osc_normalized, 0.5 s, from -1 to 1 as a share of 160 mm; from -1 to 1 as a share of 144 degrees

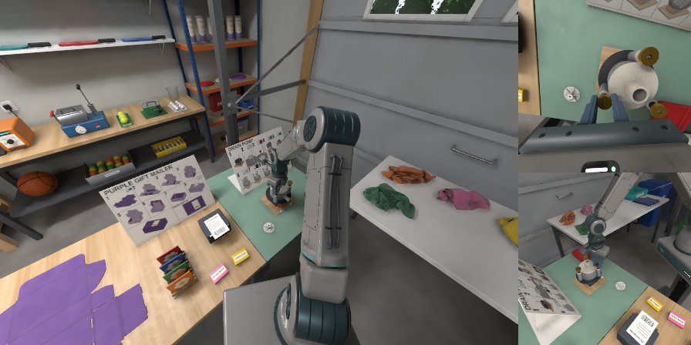R 565 -57 153, 1 1 -100, 69 -72 0, 24. Base. Camera 7 135 821, 72 -13 -68, -18 -98 0

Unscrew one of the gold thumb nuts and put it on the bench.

[0.002, -0.001, 0.001, -0.003, -0.005, 0.415, 1.00, 0.000, 0.000, 0.000]
